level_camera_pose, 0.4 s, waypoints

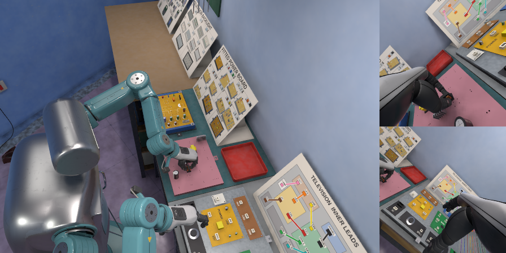R 5 796 296, 0 100 0, 96 0 28, 96, tips 15 -12 123, 21 106 124, 4 106 125. L 27 998 620, 4 100 1, -95 4 -31, 3, tips 15 -34 124, 16 -60 125, 7 -44 66. Base. Camera 1916, 3 76 65, 100 -3 0
R501699324500600500596500528096t500500500i500500500m500500500 L507750405504600501405504469003t500500500i500500500m500500500 B500500500

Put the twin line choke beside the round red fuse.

L502744424504600501405504469000t502486495i502513495m500500497
